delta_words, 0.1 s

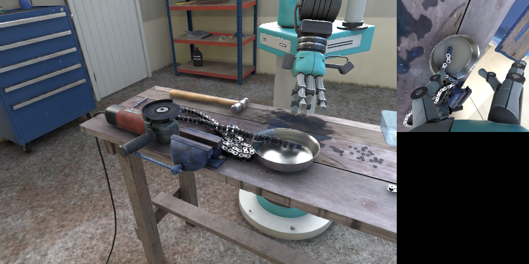R 203 286 560, -22 89 -40, -3 -41 -91, 58, tips 0 -39 122, 19 84 111, 0 34 123, -19 84 111. Camera 404, -4 50 86, 100 8 0

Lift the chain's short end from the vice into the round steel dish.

R right 6 up 29 away 10 tipaway 1 cw 2 tipright 1 close 1t500502500i500503497m500500500r500503497
